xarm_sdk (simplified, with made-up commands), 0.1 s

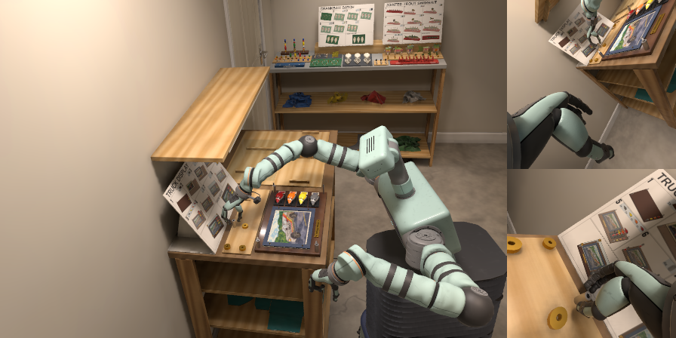R 745 -132 42, 0 0 -100, 100 9 0, 24, tips 13 21 104, 20 57 105, 6 58 105. L 481 337 110, 0 0 -100, -82 57 0, 41, tips 13 -2 104, 12 -76 105, 5 -37 62. Base. Camera 630 1187 1085, 1 -85 -53, -99 5 -10
right.set_servo_cartesian([744.7, -131.6, 42.3, -179.9, 0.0, 95.1])
right.set_gripper_position(252)
right.move_thumb(12.6, 21.2, 104.4)
right.move_index(20.3, 57.3, 105.3)
right.move_middle(5.8, 58.1, 105.4)
left.set_servo_cartesian([480.9, 337.2, 109.8, -179.8, 0.0, -124.7])
left.set_gripper_position(437)
left.move_thumb(12.6, -2.3, 104.4)
left.move_index(12.3, -75.7, 105.3)
left.move_middle(5.5, -36.9, 62.2)
base.move(0.0, 0.0, 0.0)

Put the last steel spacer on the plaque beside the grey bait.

right.set_servo_cartesian([744.2, -131.1, 36.7, -179.9, 0.0, 95.1])
right.set_gripper_position(257)
right.move_thumb(12.8, 20.7, 104.0)
right.move_index(20.3, 57.4, 105.3)
right.move_middle(5.8, 58.0, 105.9)
left.set_servo_cartesian([480.8, 337.3, 109.6, -179.9, 0.0, -124.7])
left.set_gripper_position(439)
left.move_thumb(12.7, -1.7, 104.4)
left.move_index(12.2, -75.4, 105.3)
left.move_middle(5.5, -36.9, 62.3)
base.move(-0.1, 0.0, 0.0)
